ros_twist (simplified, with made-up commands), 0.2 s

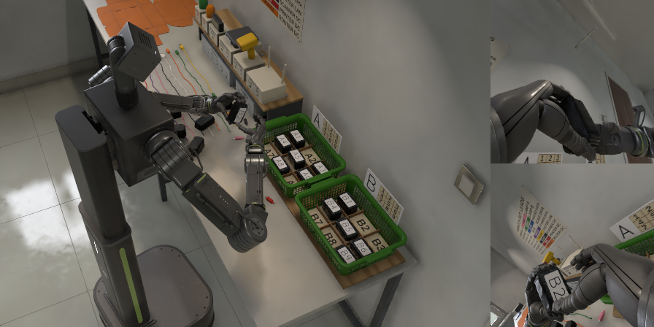R 464 -41 1060, 0 100 0, 100 0 2, 64, tips 13 1 105, 17 78 105, 3 78 105, -11 79 102, -23 76 91. L 455 22 1064, 1 -100 -2, -48 1 -88, 80, tips 12 11 103, 18 -82 105, 4 -82 105, -11 -82 102, -23 -76 91. Base. Camera -399 -1187 2370, 41 55 -73, 81 -59 1

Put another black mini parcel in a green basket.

right_twist: {linear: {x: -0.006, y: 0.035, z: 0.008}, angular: {x: 0.00, y: 0.72, z: 0.00}}
right_gripper: {position: 0.065}
right_thumb: {thumb_x: 0.000, thumb_y: 0.000, thumb_z: 0.000}
right_index: {index_x: 0.000, index_y: 0.000, index_z: 0.000}
right_middle: {middle_x: 0.000, middle_y: 0.000, middle_z: 0.000}
right_ring: {ring_x: 0.000, ring_y: 0.000, ring_z: 0.000}
right_little: {little_x: 0.000, little_y: 0.000, little_z: 0.000}
left_twist: {linear: {x: -0.004, y: -0.033, z: -0.005}, angular: {x: 0.02, y: -0.59, z: 0.00}}
left_gripper: {position: 0.064}
left_thumb: {thumb_x: 0.000, thumb_y: 0.000, thumb_z: 0.000}
left_index: {index_x: 0.000, index_y: 0.000, index_z: 0.000}
left_middle: {middle_x: 0.000, middle_y: 0.000, middle_z: 0.000}
left_ring: {ring_x: 0.000, ring_y: 0.000, ring_z: 0.000}
left_little: {little_x: 0.000, little_y: 0.000, little_z: 0.000}
cmd_vel: {linear: {x: 0.000, y: 0.000}, angular: {z: 0.00}}
